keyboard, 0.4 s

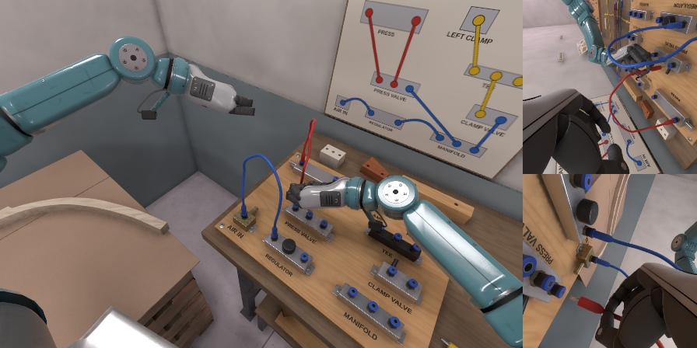R 88 456 402, -33 46 83, -94 -3 -35, 0, tips 18 38 107, 19 53 108, 7 45 63. L -44 294 493, 45 59 67, -84 3 54, 10, tips 18 -29 106, 18 -65 108, 6 -43 74. Base. Head 25 46. Camera 585, 0 72 70, 100 0 0

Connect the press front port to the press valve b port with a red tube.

R> a1 f1 i1 L> a40 r35 s11 k2 e2 j3
